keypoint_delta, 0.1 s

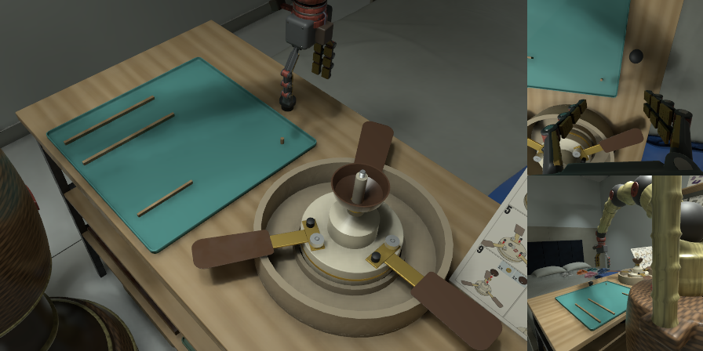R 82 711 903, 0 100 0, 62 0 78, 112. Base. Camera 868, -1 74 67, 100 1 0

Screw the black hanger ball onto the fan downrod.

R484520562531500482471499518 B500500500
